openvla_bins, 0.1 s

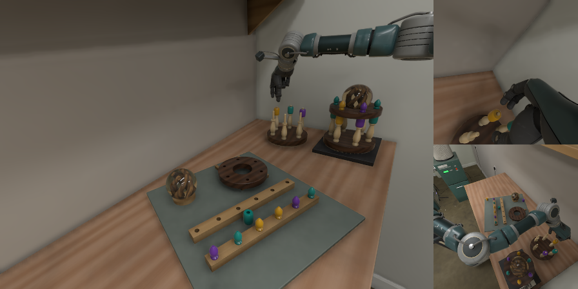R 250 -202 880, 7 89 46, 4 -46 89, 46, tips 14 15 125, 24 76 126, 6 77 126, -10 41 61, -22 39 55. Base. Camera 421, -9 -89 -44

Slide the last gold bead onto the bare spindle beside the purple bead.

122 138 115 126 117 122 122 128 128 128 128 128 128 128 128 128 128 128 128 128 128 128 128 128 128
